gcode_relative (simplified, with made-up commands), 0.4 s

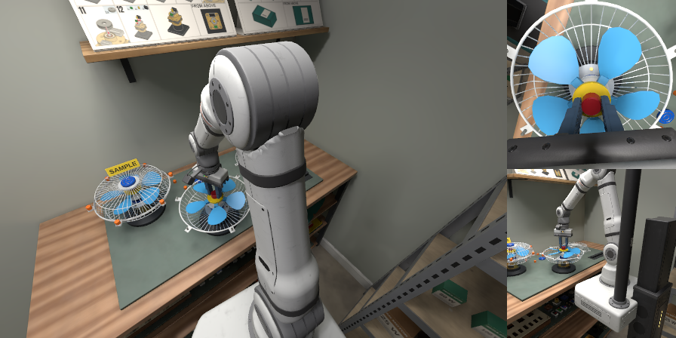R 471 20 172, 0 0 -100, 81 59 0, 27. Base. Camera -3 111 707, 66 -35 -67, -47 -88 0

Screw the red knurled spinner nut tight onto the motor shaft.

G91 G1 X0.0 Y0.0 Z0.0 A0.0 B0.0 C-36.9 S0.0
